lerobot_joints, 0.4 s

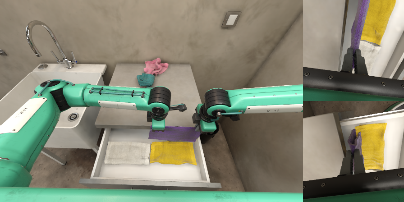R joints 96 52 -113 132 -107 73 -7, 434 -207 936, 12 0 -99, -99 0 -12, 5. L joints 74 17 -88 116 69 -95 7, 437 -22 939, 11 0 -99, -99 1 -11, 5. Torso joints 671. Base. Camera 134 0 1460, 66 1 -75, 2 -100 0
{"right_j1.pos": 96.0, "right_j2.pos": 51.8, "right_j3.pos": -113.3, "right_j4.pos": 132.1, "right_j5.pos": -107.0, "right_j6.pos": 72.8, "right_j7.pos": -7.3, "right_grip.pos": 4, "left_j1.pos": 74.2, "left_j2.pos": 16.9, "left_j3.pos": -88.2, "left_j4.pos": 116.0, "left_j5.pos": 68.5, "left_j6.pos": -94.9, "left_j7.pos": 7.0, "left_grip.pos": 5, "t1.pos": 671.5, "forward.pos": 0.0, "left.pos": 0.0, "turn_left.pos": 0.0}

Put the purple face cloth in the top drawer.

{"right_j1.pos": 89.8, "right_j2.pos": 51.4, "right_j3.pos": -116.4, "right_j4.pos": 132.6, "right_j5.pos": -120.2, "right_j6.pos": 69.9, "right_j7.pos": -1.8, "right_grip.pos": 4, "left_j1.pos": 70.7, "left_j2.pos": 16.7, "left_j3.pos": -93.6, "left_j4.pos": 116.4, "left_j5.pos": 58.7, "left_j6.pos": -92.2, "left_j7.pos": 9.2, "left_grip.pos": 6, "t1.pos": 673.2, "forward.pos": -0.2, "left.pos": 0.0, "turn_left.pos": 0.0}
